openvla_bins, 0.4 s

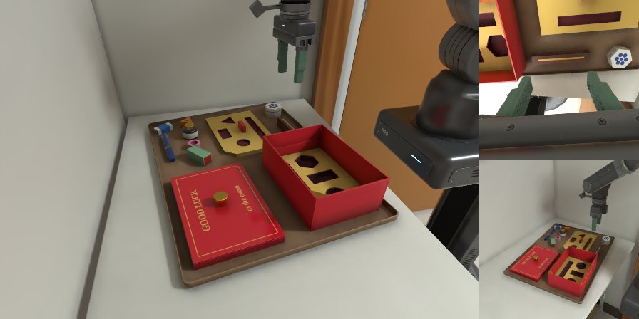R 122 -212 717, 3 82 57, -36 -53 77, 70. Base. Camera 433, -2 -82 -58

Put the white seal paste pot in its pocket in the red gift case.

120 134 206 127 99 108 150 128 128 128
